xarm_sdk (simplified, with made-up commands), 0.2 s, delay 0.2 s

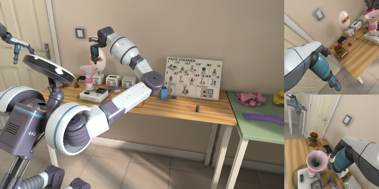R 690 136 276, -3 16 -99, 54 83 12, 9, tips 22 37 153, 23 79 154, 9 54 92. L 446 556 275, 0 0 -100, -100 0 0, 119, tips 21 14 152, 30 -130 154, 6 -130 154. Base. Camera -417 -834 722, 79 41 -44, 47 -88 3
right.set_servo_cartesian([690.2, 136.1, 275.7, 173.0, -6.4, 148.0])
right.set_gripper_position(63)
right.move_thumb(21.6, 37.4, 153.0)
right.move_index(23.3, 78.8, 154.4)
right.move_middle(8.9, 54.4, 92.5)
left.set_servo_cartesian([446.3, 556.4, 275.3, -180.0, 0.0, -90.0])
left.set_gripper_position(850)
left.move_thumb(21.4, 13.5, 151.9)
left.move_index(29.9, -129.6, 153.6)
left.move_middle(5.8, -130.1, 154.5)
base.move(0.0, 0.0, 0.0)

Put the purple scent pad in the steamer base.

right.set_servo_cartesian([770.1, 74.5, 255.5, 175.8, -17.0, 143.2])
right.set_gripper_position(66)
right.move_thumb(21.6, 38.0, 153.2)
right.move_index(23.1, 79.3, 154.2)
right.move_middle(8.9, 54.7, 92.5)
left.set_servo_cartesian([446.8, 556.1, 275.0, -180.0, 0.0, -90.0])
base.move(0.0, -0.2, 0.0)
